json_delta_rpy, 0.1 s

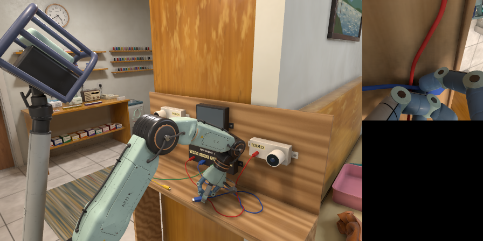R 451 -8 841, -35 29 -89, -70 55 45, 14, tips 0 28 102, 8 0 129, -8 -1 129. Base. Camera -190 -503 1393, 71 66 -27, 68 -74 -3

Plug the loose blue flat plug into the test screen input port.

{"arm": {"grip": 0.09, "middle": {"middle_x": -0.6, "middle_y": 1.1, "middle_z": 1.2}}}
